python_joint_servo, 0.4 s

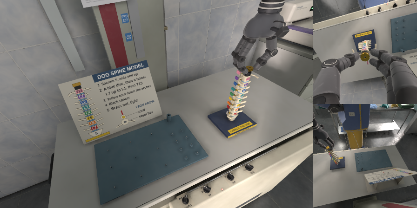R joints 148 50 -132 126 -76 31 87, 586 -334 308, -1 0 -100, 36 93 0, 28, tips 0 -26 176, 15 24 178, -15 25 178. Torso joints 654. Base. Camera 264 183 616, 69 -27 -67, -44 -89 -9
arm.servo_j([2.581, 0.874, -2.312, 2.192, -1.323, 0.542, 1.512])
arm.gripper.move(0.028)
arm.move_thumb(0.000, -0.026, 0.176)
arm.move_index(0.015, 0.024, 0.178)
arm.move_middle(-0.015, 0.025, 0.178)
torso.move(0.654)
base.move(0.000, 0.000, 0.000)

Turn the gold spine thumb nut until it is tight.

arm.servo_j([2.581, 0.874, -2.308, 2.194, -1.325, 0.538, 0.732])
arm.move_middle(-0.015, 0.024, 0.178)
